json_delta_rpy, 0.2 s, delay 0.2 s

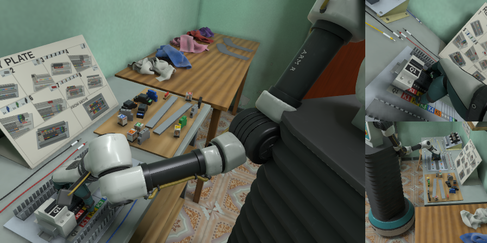R 534 -263 807, 3 -2 -100, 75 -67 3, 53, tips 14 -1 125, 15 87 128, 7 45 63, -10 43 56, -22 42 51. Base. Camera 455 145 1322, -34 -75 -57, -94 34 11

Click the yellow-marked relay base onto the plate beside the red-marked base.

{"arm": {"position": {"x": 1.8, "y": -0.2, "z": 4.9}, "grip": 0.62, "thumb": {"thumb_x": -0.1, "thumb_y": -4.8, "thumb_z": -0.1}, "index": {"index_x": -0.4, "index_y": 2.5, "index_z": -0.2}}}
